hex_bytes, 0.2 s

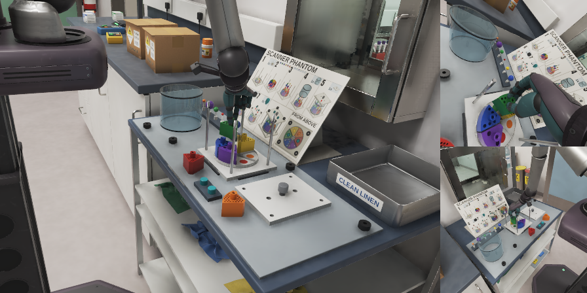R 58 406 1011, 1 100 6, 23 -6 97, 7, tips 15 35 125, 24 56 125, 6 58 126, -10 43 56, -22 42 51. Base. Camera 1317, 3 44 90, 100 -6 0

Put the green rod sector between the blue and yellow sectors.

8077FC8357FE7D374EFFF800800800800800800800800800800800800800800800800800800
